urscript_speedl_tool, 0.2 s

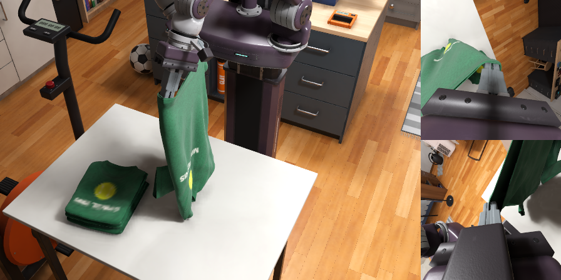R -32 717 1106, 52 72 -46, -85 40 -34, 2. L -116 686 875, -30 87 -38, -80 -45 -40, 3. Base. Camera 1984, -1 69 72, 100 1 0

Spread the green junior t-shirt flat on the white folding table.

speedl(in_tool([-0.023, -0.007, -0.033, -0.08, -0.16, 0.19]), a=5) # right
rq_move(255) # right
speedl(in_tool([-0.034, -0.019, 0.042, 0.26, -0.16, 0.61]), a=5) # left
rq_move(251) # left
set_base([0.000, 0.000, 0.00])
